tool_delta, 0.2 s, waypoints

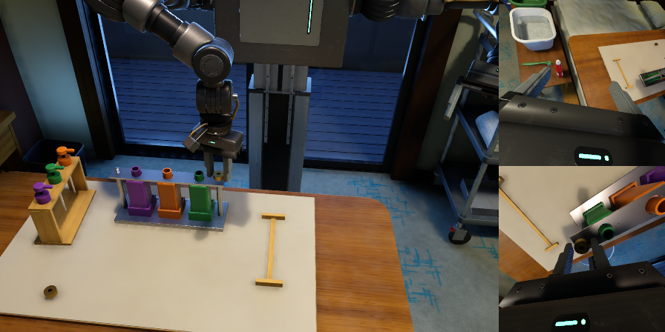R -69 661 825, 0 100 0, -92 0 40, 34. L 467 473 759, -42 64 -65, -85 -3 53, 110. Base. Camera 820, 0 61 79, 100 -1 0

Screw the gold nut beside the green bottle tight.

R500500500500500441500 L500500500
